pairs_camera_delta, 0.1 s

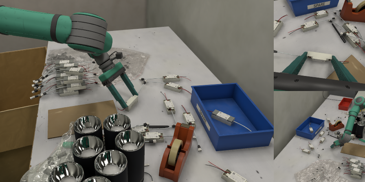R -33 39 1188, 54 82 19, -49 49 -73, 89. Camera 1486, 0 -83 -56

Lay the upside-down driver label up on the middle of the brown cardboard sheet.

position x=+0 y=-5 z=-5 rotation rx=+1.6 ry=-1.9 rz=+2.4 grip=-4
